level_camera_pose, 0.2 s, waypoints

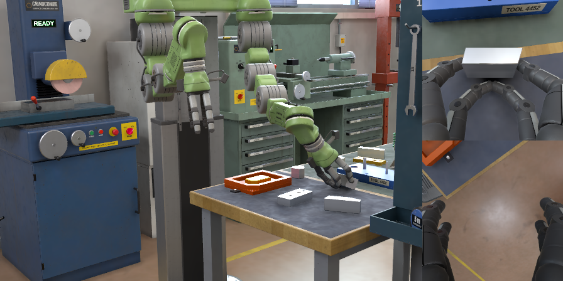R -32 244 1481, 10 99 -6, 12 -7 -99, 126, tips 18 -74 147, 18 74 147, -18 74 147, -18 -74 147. L 378 450 1622, 52 81 28, 49 -1 -87, 66, tips 18 38 146, 18 -43 147, -18 -4 145, -18 4 145. Base. Camera 476, -1 19 98, 100 3 0
R492561620510599494512493401126t500500500i500500500m500500500r500500500 L594613655552581528549499413066t500500500i500500500m500500500r500500500 B500500500

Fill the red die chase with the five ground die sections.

L594612656552581528549499413051t500462487i499555479m500542465r500458465
